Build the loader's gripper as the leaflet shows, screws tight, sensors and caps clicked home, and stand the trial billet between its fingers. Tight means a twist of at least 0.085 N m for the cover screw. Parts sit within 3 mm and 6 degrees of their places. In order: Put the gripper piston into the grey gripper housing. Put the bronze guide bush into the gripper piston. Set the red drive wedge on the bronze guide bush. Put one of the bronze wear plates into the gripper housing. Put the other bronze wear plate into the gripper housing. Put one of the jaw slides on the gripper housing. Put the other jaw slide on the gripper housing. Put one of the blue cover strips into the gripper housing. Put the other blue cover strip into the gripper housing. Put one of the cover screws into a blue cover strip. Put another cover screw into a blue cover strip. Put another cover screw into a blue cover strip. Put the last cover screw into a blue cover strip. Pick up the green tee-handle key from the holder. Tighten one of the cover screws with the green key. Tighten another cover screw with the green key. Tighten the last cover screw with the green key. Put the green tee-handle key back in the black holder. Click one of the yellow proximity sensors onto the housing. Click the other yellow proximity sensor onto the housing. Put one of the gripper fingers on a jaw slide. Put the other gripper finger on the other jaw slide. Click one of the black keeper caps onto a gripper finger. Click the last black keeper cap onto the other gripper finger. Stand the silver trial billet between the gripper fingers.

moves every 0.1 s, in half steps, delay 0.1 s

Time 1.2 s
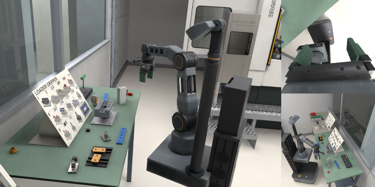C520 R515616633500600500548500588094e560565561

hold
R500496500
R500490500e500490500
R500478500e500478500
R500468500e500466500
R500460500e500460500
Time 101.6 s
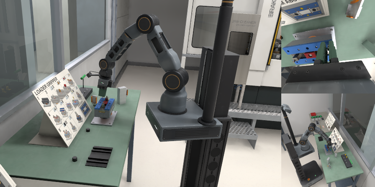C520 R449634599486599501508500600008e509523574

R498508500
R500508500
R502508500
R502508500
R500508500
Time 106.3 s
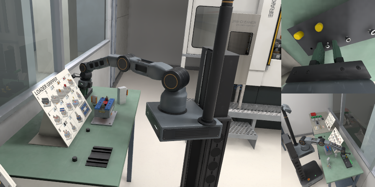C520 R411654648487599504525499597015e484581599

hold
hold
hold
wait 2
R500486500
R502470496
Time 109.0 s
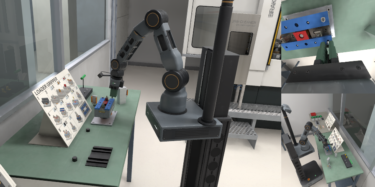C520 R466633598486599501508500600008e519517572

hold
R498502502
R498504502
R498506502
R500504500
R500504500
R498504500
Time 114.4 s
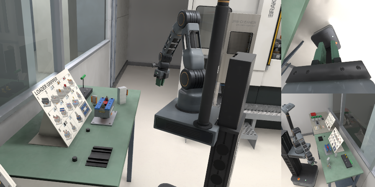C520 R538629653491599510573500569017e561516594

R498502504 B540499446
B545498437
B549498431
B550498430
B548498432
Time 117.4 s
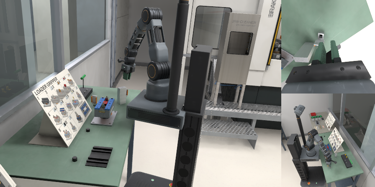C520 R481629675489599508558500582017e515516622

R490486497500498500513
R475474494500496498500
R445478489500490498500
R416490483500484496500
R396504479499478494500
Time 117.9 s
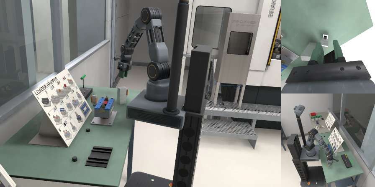C520 R470625673491599507552499586030e512516620

R385514476497476494500
R381520474497476494500
R381524474497474494500
R383528474498474496500
R383530476498476496500
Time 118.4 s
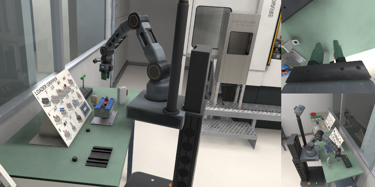C520 R438630667495600504530498595030e493526624

R385532476497476494500
R389538476495476494500
R404550480496478496500
R426556484498482498500
R457548492498488500500
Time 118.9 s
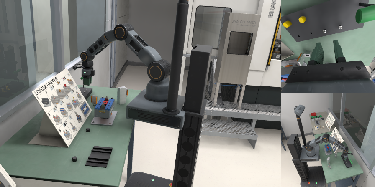C520 R411642661500600500510500599030e473545626

R482534498500494500500
R496520500
R498510500
hold
hold
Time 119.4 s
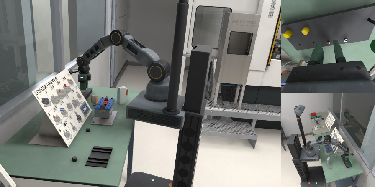C520 R409647661500600500508500600030e470549627

hold
R498510500498500500495
R498518500
R498524502
R498522500500500502500
R500520500
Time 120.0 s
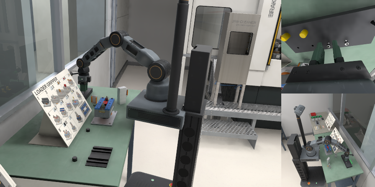C520 R408652661500600500508500600025e469552628

R500514500
R500508500
hold
hold
R500500500500500500475
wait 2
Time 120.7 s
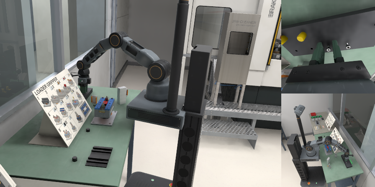C520 R408654661500600500508500600025e469553628

hold
hold
hold
hold
hold
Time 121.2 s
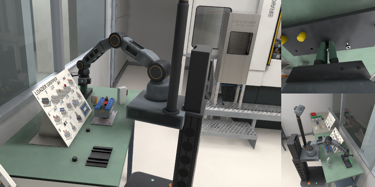C520 R408654661500600500508500600008e469553628

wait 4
R498500500
hold
hold
hold
R500484500
R502468496
R510456477
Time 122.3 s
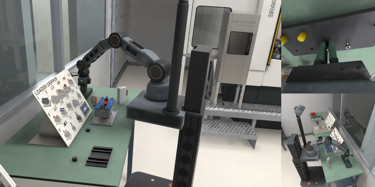C520 R408651661500600500508500600008e470551627

R518452454
R530452429
R538456410
R541464400
R543470394
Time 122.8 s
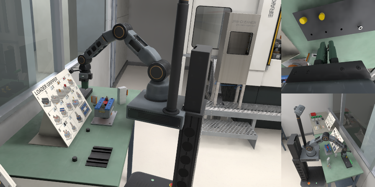C520 R415639643499600500508500600008e478535616

R545474392
R545478394
R545480394
R545478394
R545478392
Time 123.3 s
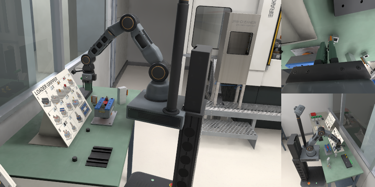C520 R426632614499600500507500600008e489523602

R545478392
R545478392
R543480394
R543484392
R543490394
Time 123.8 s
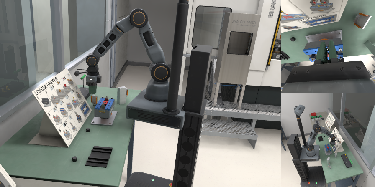C520 R438627585499600500508500600008e500517591

R538506406
R532524425
R518532454
R506528481
R502516496
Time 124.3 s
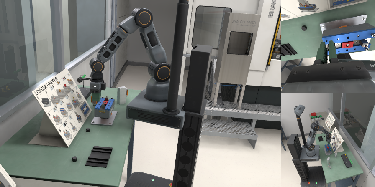C520 R446631566500600500507500600008e499517584

R500508498
R500504498
hold
hold
hold
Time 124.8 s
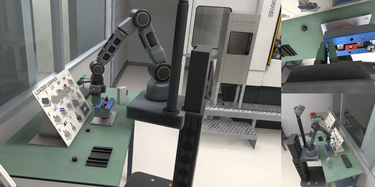C520 R446632565500600500507500600008e498518584

hold
R498504500
R498506500
R500508500
R500508500
R498506500
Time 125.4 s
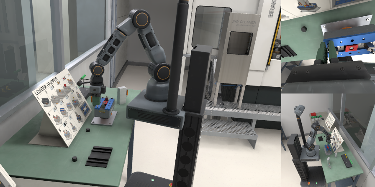C520 R446634565500600500507500600008e497519583

R498506500
R500508500
R500508500
R500508500
R500508500
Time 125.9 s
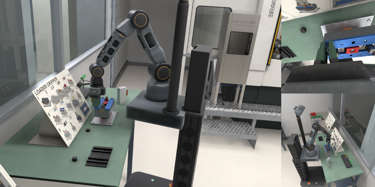C520 R445636565500600500507500600008e496519583

R500510500
R500508500500500498510
R500502500500500500509
R500500500
hold
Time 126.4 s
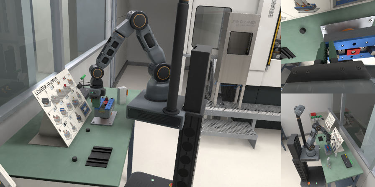C520 R445637565500600500507500600010e495520582

hold
hold
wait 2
R500480500
R498460504
R494448523500492500500
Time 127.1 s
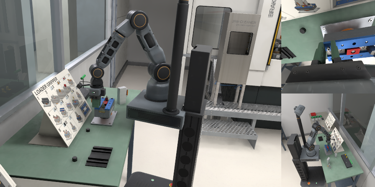C520 R445635565500600500507500600017e498518584

R484448546502482500513
R473464579504464500500
R463486606504446500500
R458502620504438500500
R458510622506436499500
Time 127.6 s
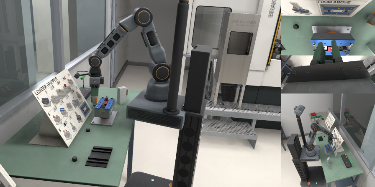C520 R439625585499600501476499597029e499517593

R460514620508436499500
R460516618508436499500
R458518620506436499500
R458518620506438499500
R458518620508438497500
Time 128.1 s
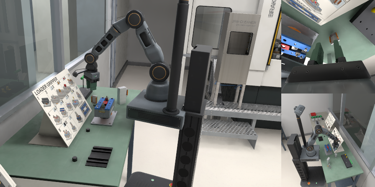C520 R428629617498600505425495566030e490522604

R458518620508436497500
R458518622508436497500
R458518622508436495500
R458522620510436495500
R460530616510438495500
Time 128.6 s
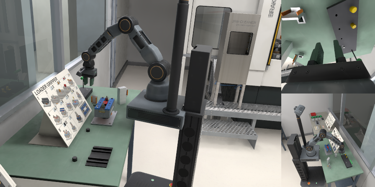C520 R418634650498600510401497513030e480534619

R465542599508446495500
R473550579506456497500
R484546548504472500500
R492536521
R496522504502498500500
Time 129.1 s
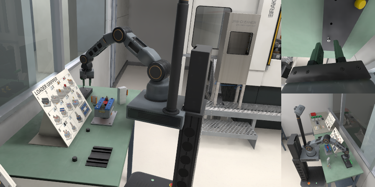C520 R411645671496599513403500474030e473547629

R498512500
R498504500
hold
hold
hold
R502510500500498500495
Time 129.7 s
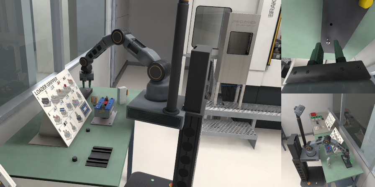C520 R411647671497599514404500474030e472548629

R502520502
R502524502
R500524500
R500520500
R500516500
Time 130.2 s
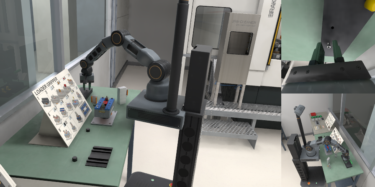C520 R411652672497599514404500473025e471552630

hold
R500502500
R500500500500500500475
hold
hold
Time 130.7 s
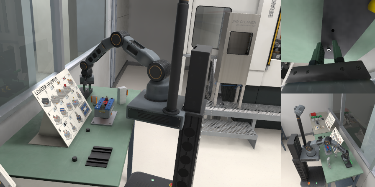C520 R411654672497599514404500473021e471552630

hold
hold
hold
hold
hold
R500484500
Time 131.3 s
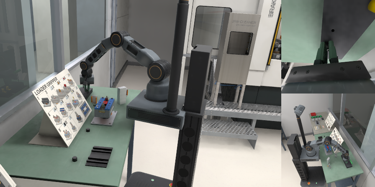C520 R411654672497599514404500473008e471552630

R500466500
R502442498
R505426492500504500500
R514412473500506500500
R524410450500508500500
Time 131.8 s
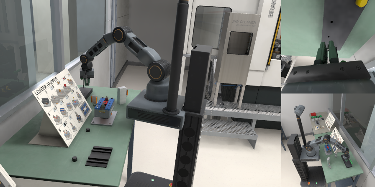C520 R412637669496599514403500475008e476541626

R536424427500510500500
R544446408498510498500
R549468397498508498500
R551482393498510498500
R553492391500510500500
